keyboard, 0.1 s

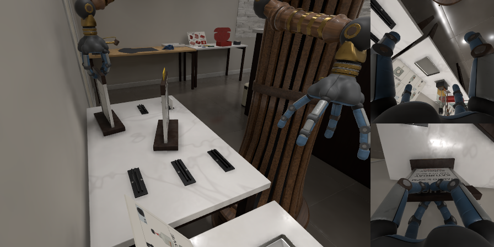R -427 244 972, 0 100 -1, -25 -1 -97, 23, tips 0 -22 176, 15 -9 174, -7 21 175, -20 8 176. L 392 310 498, -19 97 -17, 78 25 57, 195, tips 0 110 179, 110 0 179, 0 -110 179, -110 0 179. Base. Camera 519, 0 47 88, 100 0 0

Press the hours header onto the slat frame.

R> z21 thumb 0 -9 1 index 13 2 2 middle 2 8 2 ring -8 -3 1
